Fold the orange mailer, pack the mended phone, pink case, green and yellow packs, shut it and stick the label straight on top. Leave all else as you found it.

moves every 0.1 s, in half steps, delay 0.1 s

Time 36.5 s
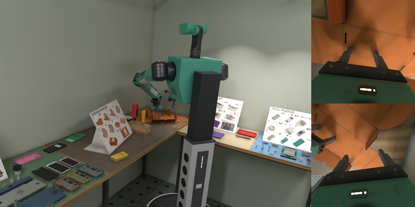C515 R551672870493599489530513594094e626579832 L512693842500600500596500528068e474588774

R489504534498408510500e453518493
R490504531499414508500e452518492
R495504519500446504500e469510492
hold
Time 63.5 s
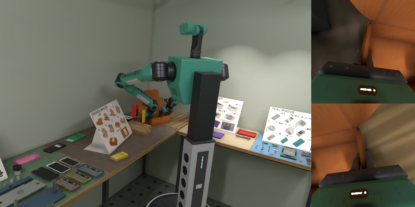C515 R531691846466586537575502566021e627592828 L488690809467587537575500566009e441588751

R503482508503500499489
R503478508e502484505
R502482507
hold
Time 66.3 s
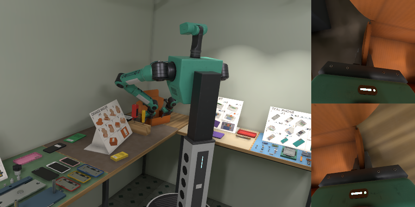C515 R532691847468587537575499566009e626592828 L488690809467587537575500566009e442588751

hold
hold
hold
hold
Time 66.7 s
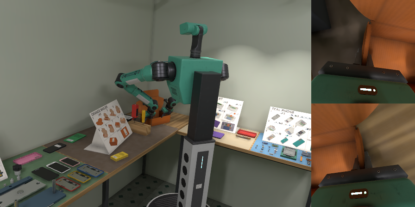C515 R532691847468587537575500566009e626592828 L488690809467587537575500566009e442588751

hold
hold
R502536507
R502542507
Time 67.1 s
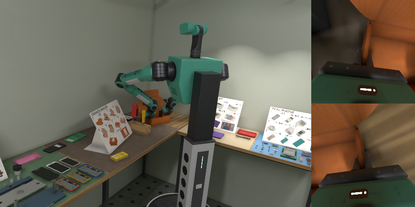C515 R532691847468587537575500566009e626592828 L488690809468587537575500566009e442588751

R503546508
R503548508
R503548508
hold
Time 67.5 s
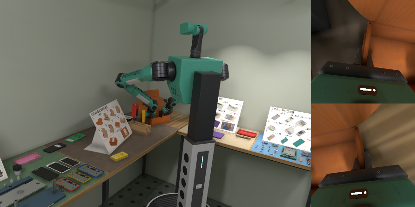C515 R532692847468588536575500566009e625592828 L488691809468587537575500566009e442588751

hold
L499504504500500500500
hold
hold
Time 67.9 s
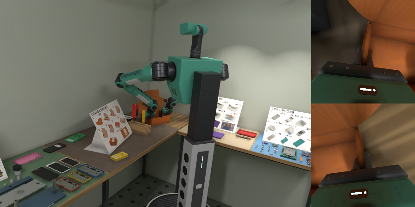C515 R532692847468588536575500566009e626592828 L488691809468587536575500566009e442588751

hold
L499502502500500500500
hold
hold
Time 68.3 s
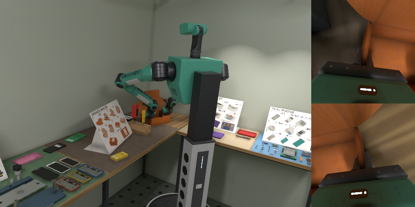C515 R532692847469588536575500566009e626592828 L488691809468588536575500566009e442588751

hold
R503546508504502506506 L499502502500500500510
R503544508 L499502502500500500505
hold
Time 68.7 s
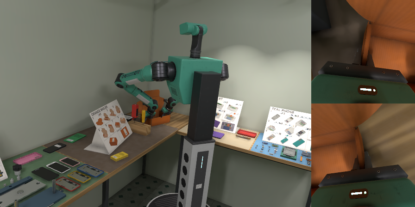C515 R532692847469588536575500566010e626592828 L489690809468588536575500566019e442588751

R501542509
hold
R501544509
hold
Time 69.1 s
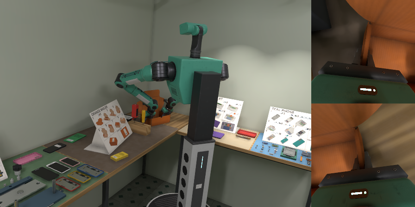C515 R532692847469588535575500566010e625592828 L489690809468588536575500566014e442588751

hold
R503522510505500504510
R503504510505500504525
R501488509
R502480507506502507500
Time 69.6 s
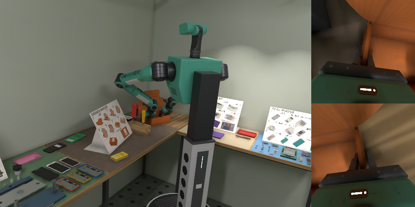C515 R532692847469588535575500567035e626592828 L489690809468588536575500566014e441588751

R501482503e506494502
hold
hold
R501500498
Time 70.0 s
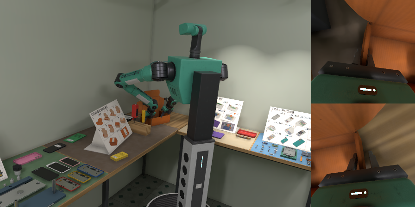C515 R532689848467587537575500566034e628591829 L488690809468588536575500566014e441588751

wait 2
R501500496
hold
R501500496
hold
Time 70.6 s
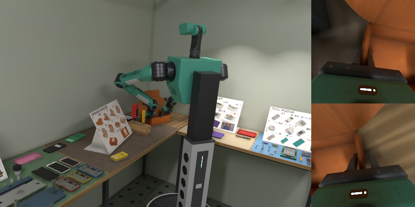C515 R532689848467587538575500566034e628591829 L488690809468588536575500566014e441588751

hold
R501470498 L502498501505502504522
R501438498 L503490503
R503424499 L504464501
R503426493500496500506e512450513 L502434501e486462503
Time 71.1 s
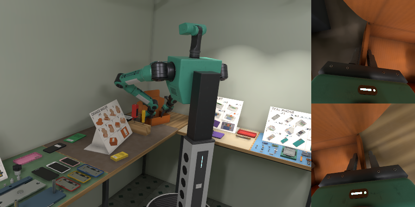C515 R532682848467587538575500566034e630587830 L489690809467587537575500566035e441588751

R507418477501478496500e515432517 L503422499e482452502
R511414455501456492512 L503420499500504500506e483450500
R517416440500440489500 L510412508495518502500e484438502
R521420429501432487509 L522402519488536504508e491420512
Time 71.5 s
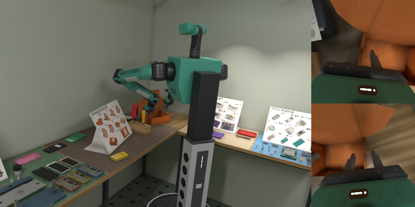C515 R534662841463588530558497581050e637568834 L489672810468587538577500563042e436574751

R523420425501426487500 L533398526483550504500e500412517
R523422425501426487509 L538396530481558504508e501408513
R524422426501426487500 L538396530480562503500
R525420424501426486509 L538394530479562505508
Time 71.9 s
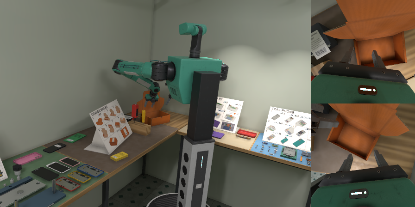C515 R538647828460591512514493599067e640551834 L495652815478590538594508534058e436559753

R525420424501426486500 L539396528481562505500e519416512
R526420422501426487509 L535396531481564504508e519422507
R527420425501426487500 L526408534480562503500
R526418427501426487509 L515418540479562505509
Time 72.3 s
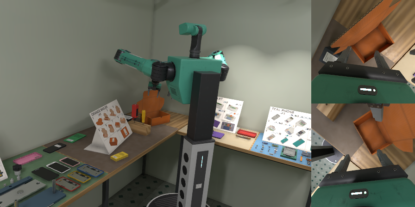C515 R544627810470595491453494588085e642532831 L504626823493595529597513479074e440538755

R528420427501424487500 L494436549481564505500
R527426431501430487500 L474454556481564505508
R516454455499456491500 L453472565481564505500
R505484482 L437488574481564505508e528528532
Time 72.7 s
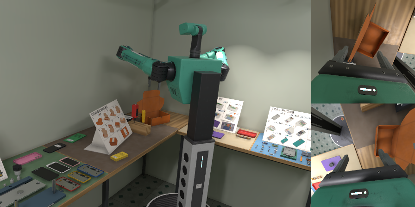C515 R549612796485597481418498557094e641527829 L503615833500599517579511440091e443536757

Re496498500 L428496579481564505500e542532542
L432498576483560504500e551532550
R501498498 L457500544490538503500
hold
